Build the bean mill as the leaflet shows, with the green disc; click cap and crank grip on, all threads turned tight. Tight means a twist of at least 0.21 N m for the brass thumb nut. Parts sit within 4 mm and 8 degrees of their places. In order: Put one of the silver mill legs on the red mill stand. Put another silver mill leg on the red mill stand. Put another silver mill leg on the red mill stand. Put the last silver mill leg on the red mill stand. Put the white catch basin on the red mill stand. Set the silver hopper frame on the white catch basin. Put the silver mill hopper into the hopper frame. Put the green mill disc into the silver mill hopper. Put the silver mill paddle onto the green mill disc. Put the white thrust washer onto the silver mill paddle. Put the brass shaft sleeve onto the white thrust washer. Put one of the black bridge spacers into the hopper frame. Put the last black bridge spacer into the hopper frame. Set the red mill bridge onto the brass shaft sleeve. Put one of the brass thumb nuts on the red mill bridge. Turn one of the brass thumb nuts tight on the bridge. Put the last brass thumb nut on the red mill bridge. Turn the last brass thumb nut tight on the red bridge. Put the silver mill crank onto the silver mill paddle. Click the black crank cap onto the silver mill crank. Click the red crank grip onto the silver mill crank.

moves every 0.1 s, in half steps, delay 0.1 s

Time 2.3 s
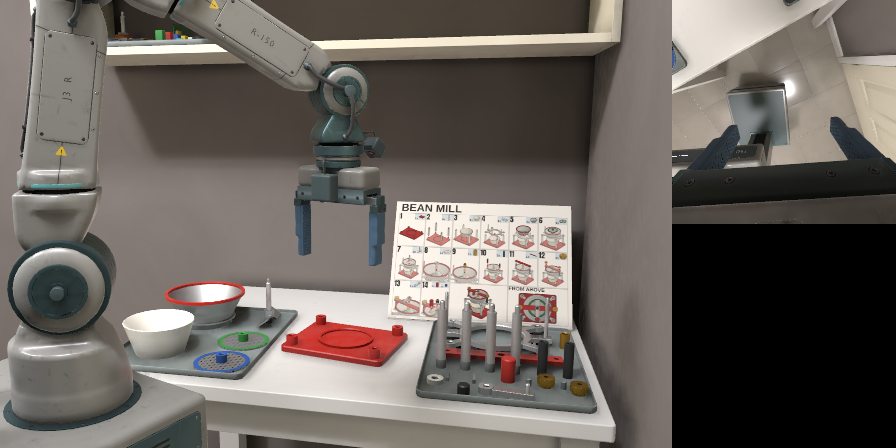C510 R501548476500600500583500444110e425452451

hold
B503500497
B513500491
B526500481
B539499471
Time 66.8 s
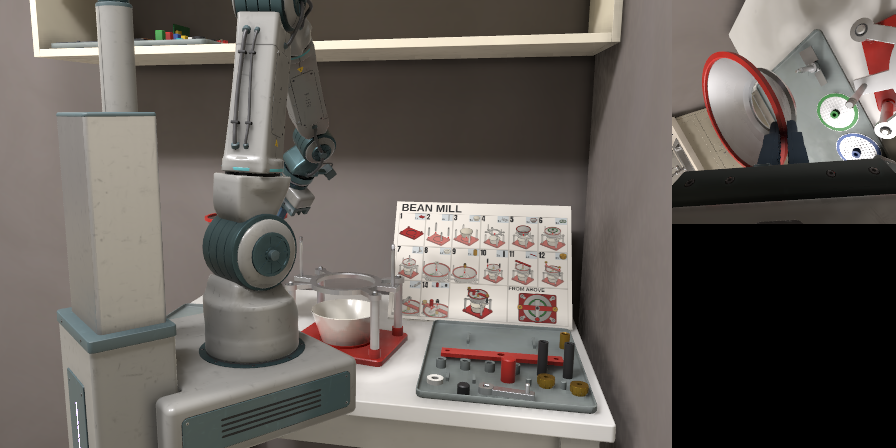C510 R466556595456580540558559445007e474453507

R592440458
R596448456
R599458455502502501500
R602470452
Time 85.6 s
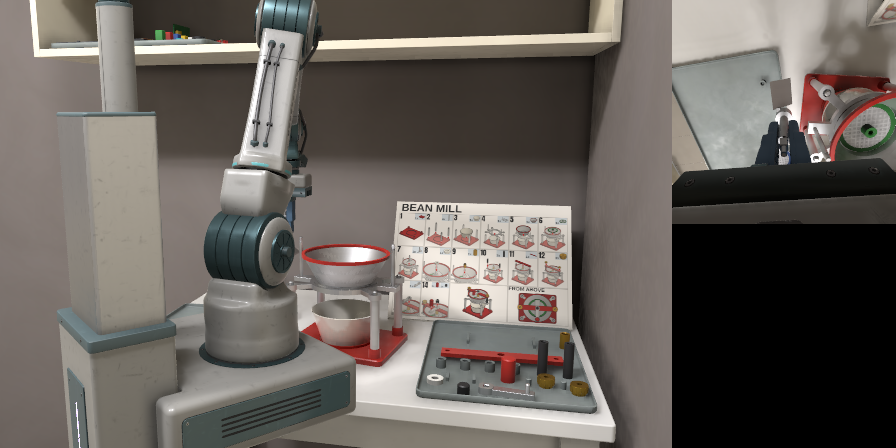C510 R473561606500600500596500471011e479460531

R552406462500508500500
R567432452500508500500
R577466441498510499500
R577516437498510499500
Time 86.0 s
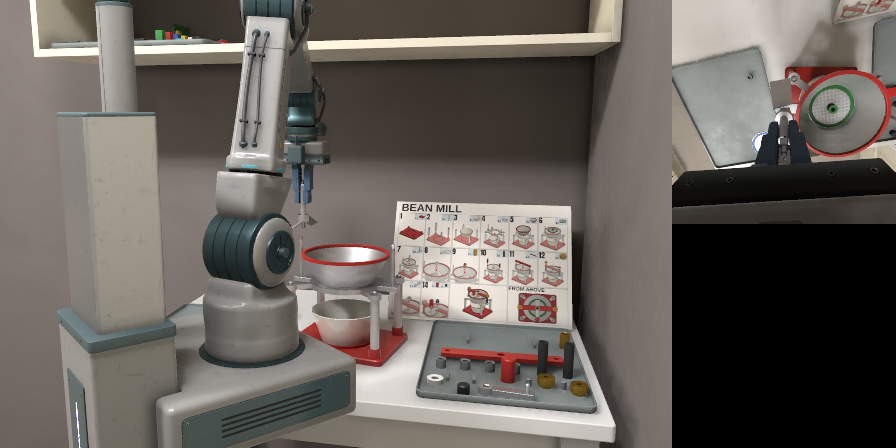C510 R484544597500600501594500466011e475455516

R572554441500510500500
R568578445500508500500
R563582450500506500500
R552574457500504500500
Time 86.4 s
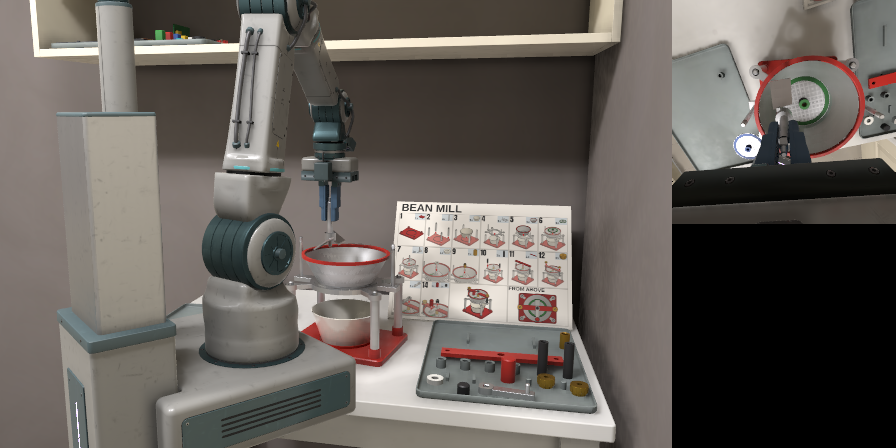C510 R498555585500600500592500460011e475454511

R538558471
R520534484
hold
hold
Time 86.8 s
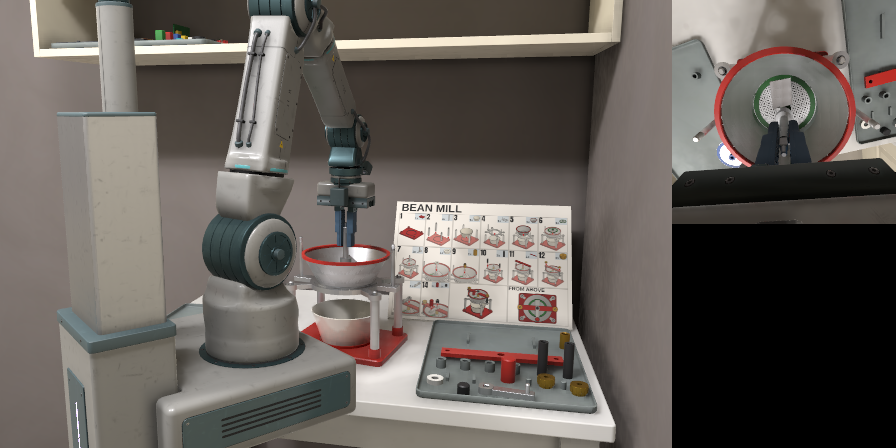C510 R505565580500600500591501459011e479455513

R500498500500502500500
hold
hold
hold
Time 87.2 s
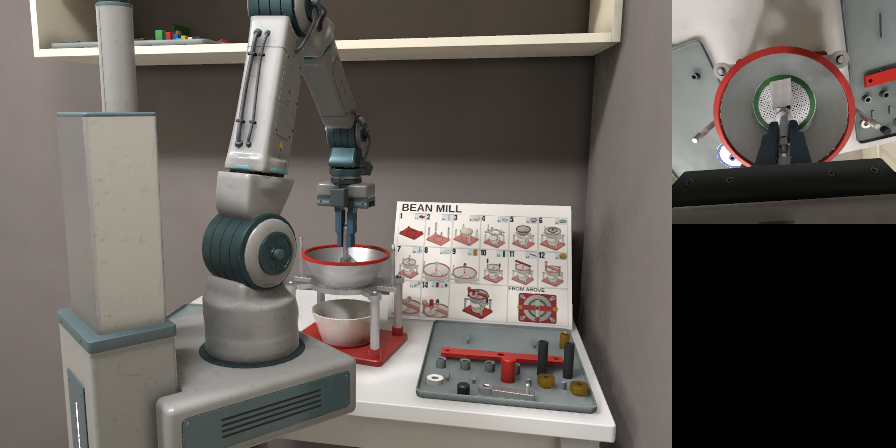C510 R505565580500600500591500458011e479455513

R500502500
R500506500
R500510500498500499500
R500512500
R500512500
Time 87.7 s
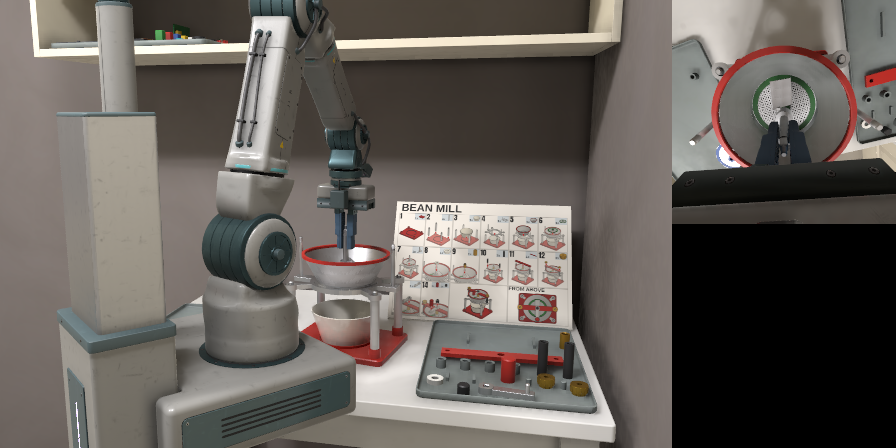C510 R505567580500600500591500458011e480455514

R500512500500502500500
R501512498
R501512498
R500512500
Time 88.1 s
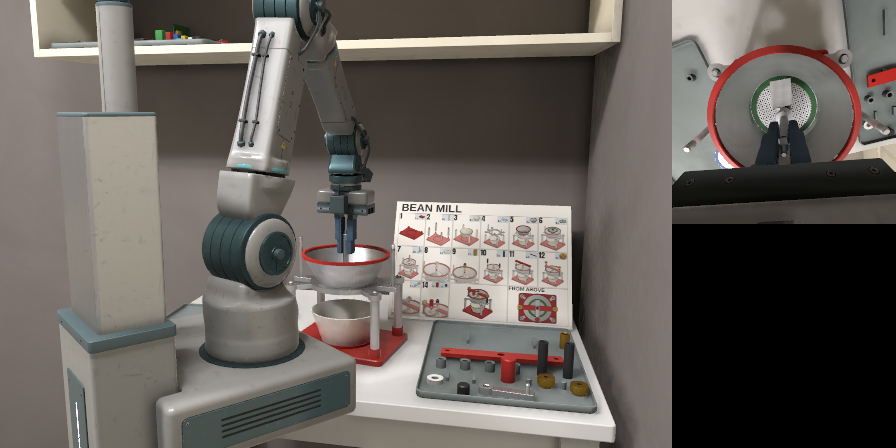C510 R505569580500600499590500457011e481455515

R500512500
R500512500
R500510500
R500506500
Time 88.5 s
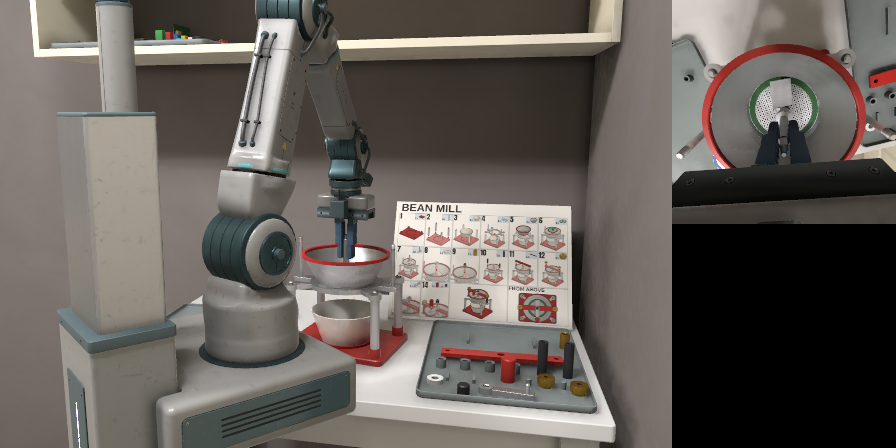C510 R505571580500600500590500457011e482456516

R500500500
hold
hold
hold
hold
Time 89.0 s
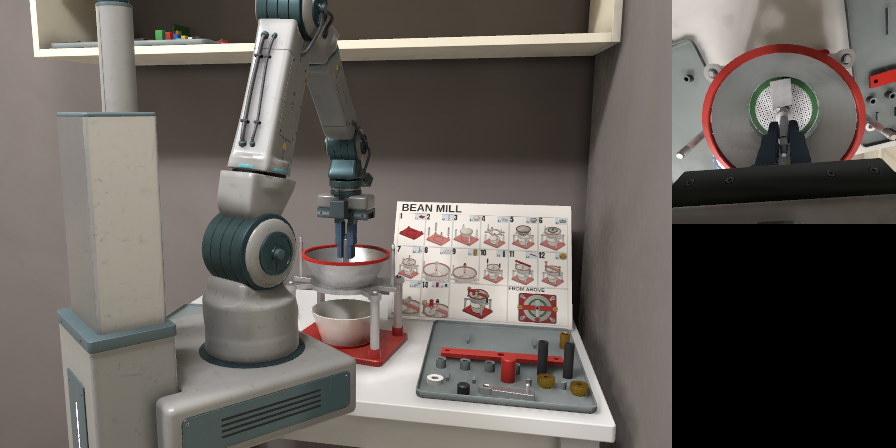C510 R505571580500600499590500457011e482456516

hold
R500500500500500500514
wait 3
R500496500
R500476500
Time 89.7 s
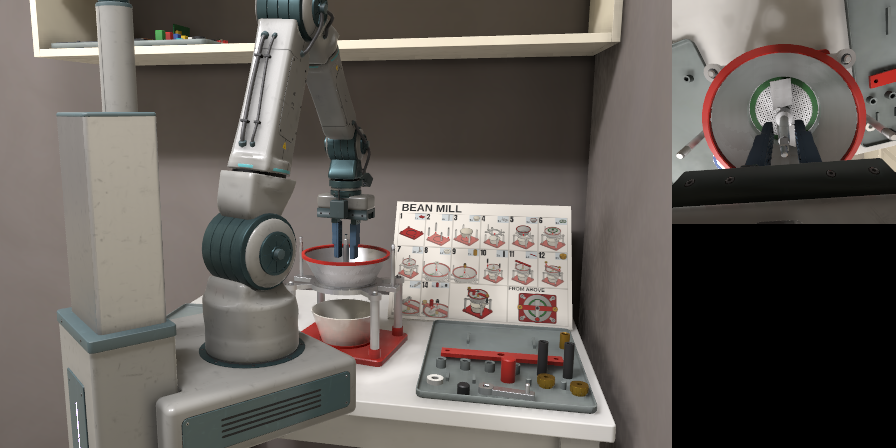C510 R505571580500600499590500457025e482456517

R501450498
R503424495500502500500
R508416486500508500504
R528440456500528500500
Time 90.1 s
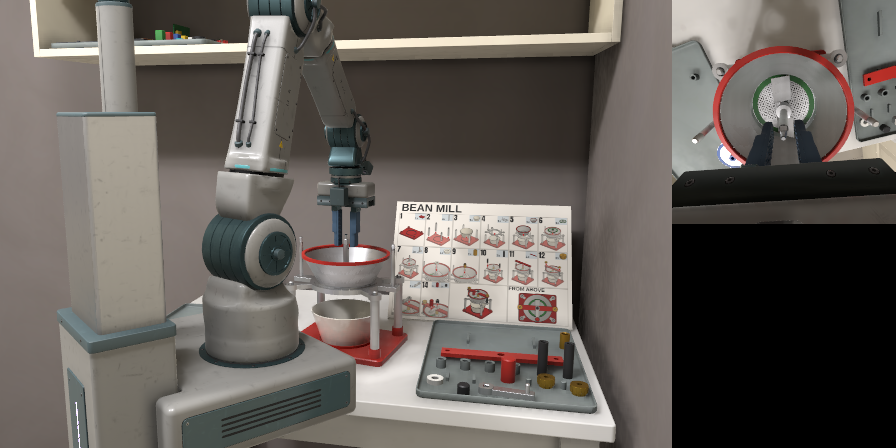C510 R505563580500600499590500457025e478454512

R550476423500548500504
R568514407500562500500
R574536412500564500504
R573552419499564502500
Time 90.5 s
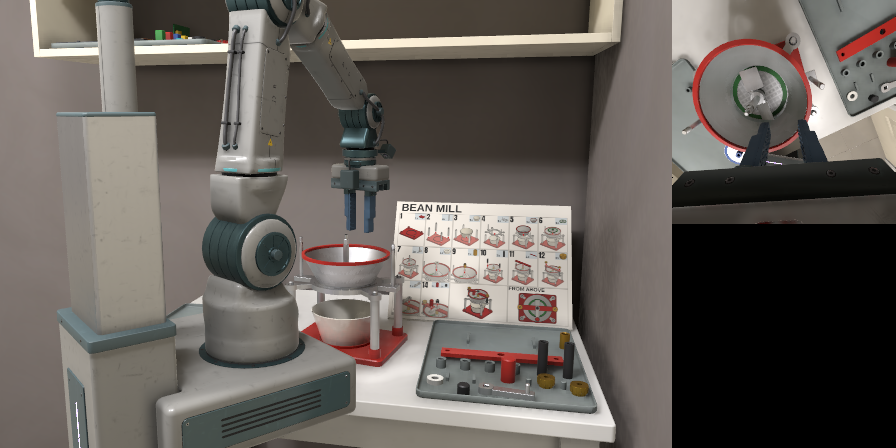C510 R514556567500600500575500433033e473452503

R569562421499564502504
R565568421498564499500
R561572424498562499500
R556578428501558498500
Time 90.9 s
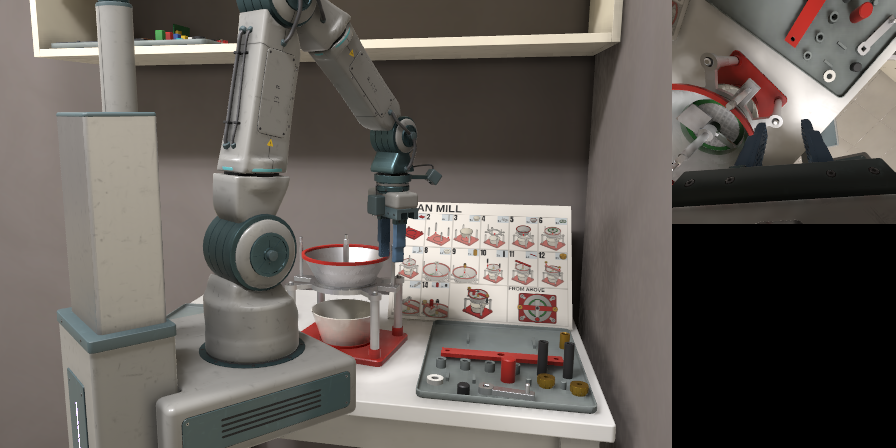C510 R527568551499600500539500408041e478453504

R553586431501552498504
R545594440498540499500
R542600450498528499500
R535606460500516500500
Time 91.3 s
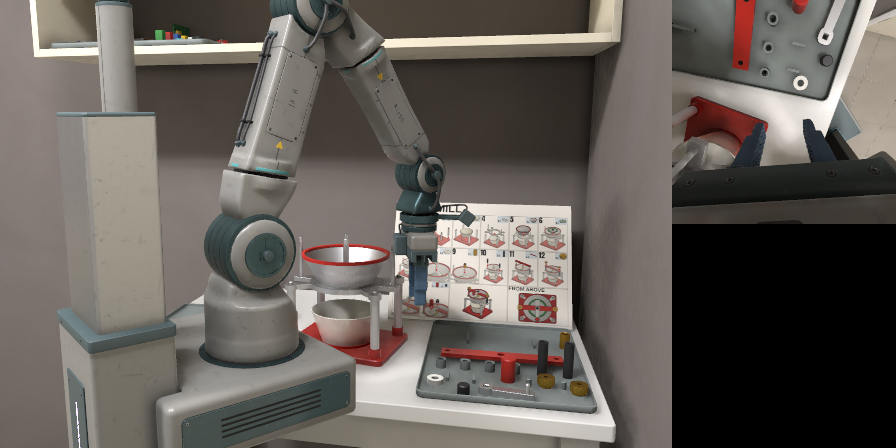C510 R538585537499600500503500400045e492456509

R529606468501508498500
R521588477
R516564486
R508532493
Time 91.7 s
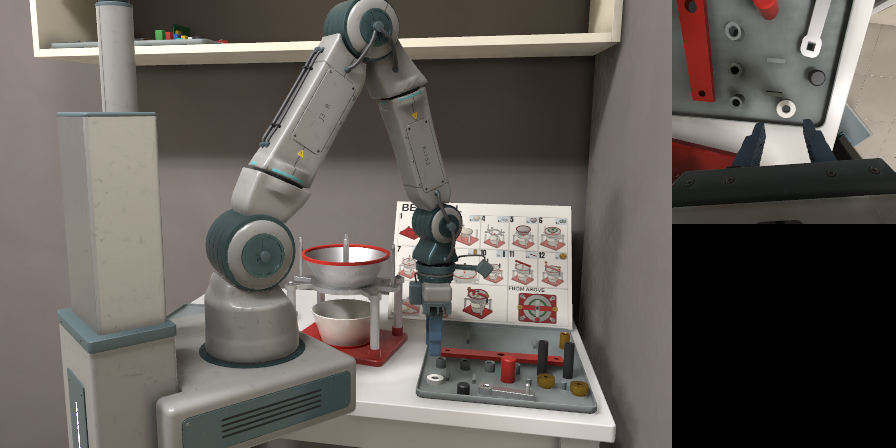C510 R544605530499600500496500400045e511466515

R504512497
hold
hold
R499518502
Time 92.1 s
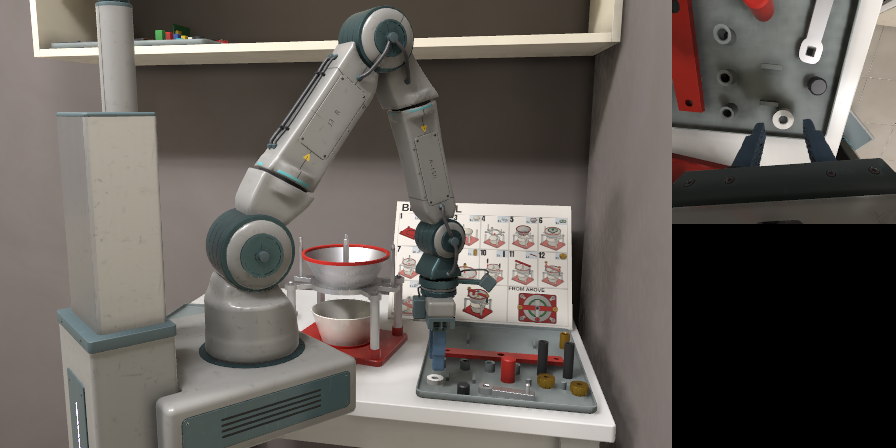C510 R545609529500600500496500400045e515469516

R499536502
R499546502
R499538502
R498524499
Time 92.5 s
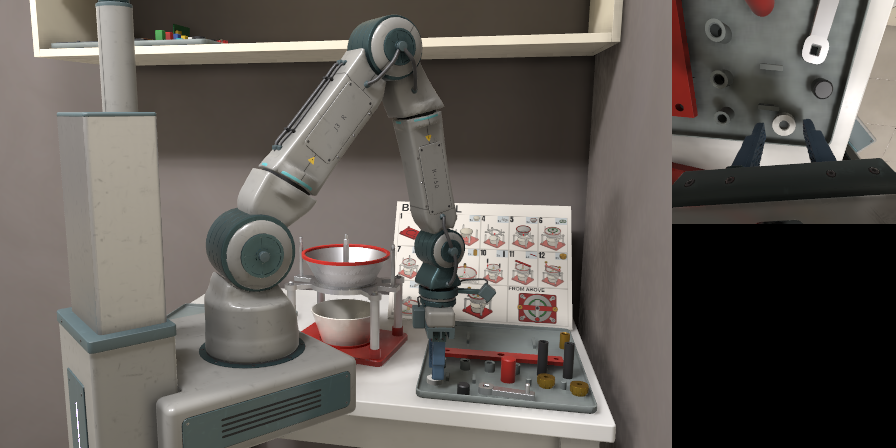C510 R545614530500600500496500400045e519472519

hold
hold
hold
R500500500500500500460
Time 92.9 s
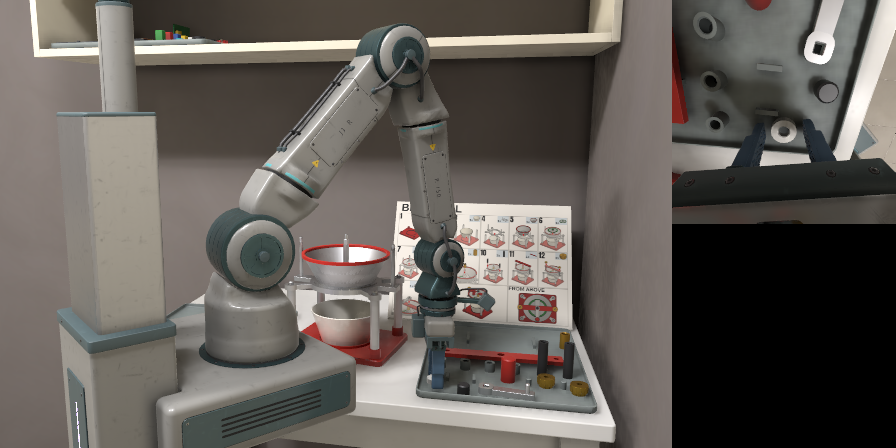C510 R545618530500600500496500400045e522475520

R500500500500500500460
R500500500500500500461
hold
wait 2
R497474501
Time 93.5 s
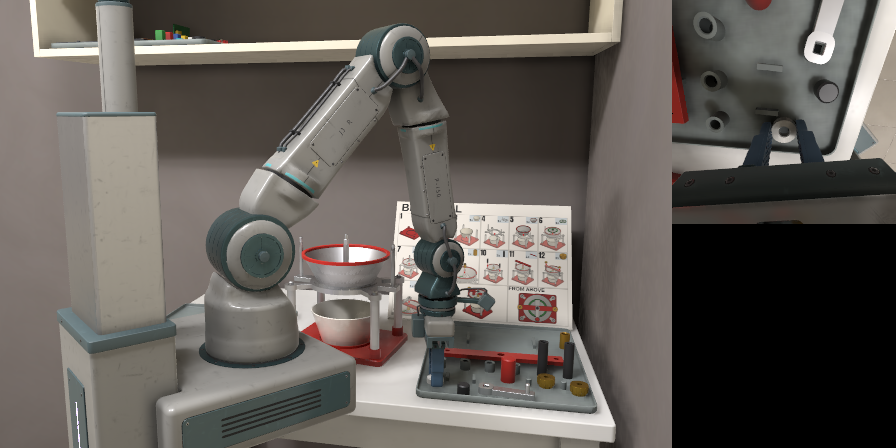C510 R545618530500600500496500400028e522475520

R493448505
R478420520500498500500
R466408534499496502500
R459398544499494502500
